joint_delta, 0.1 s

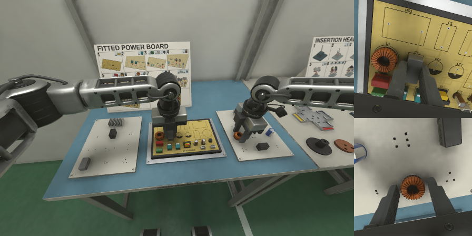R joints 96 57 -113 108 -93 72 -43, 416 -264 29, 0 0 -100, -100 -6 0, 44. L joints 81 16 -91 94 -99 87 -99, 419 9 42, 0 0 -100, 6 -100 0, 20. Torso joints 412. Base. Head -2 46. Camera 121 -3 436, 70 -3 -72, -4 -100 0

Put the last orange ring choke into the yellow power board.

R497499499498498497499460 L495499496497495495499480 B500500500
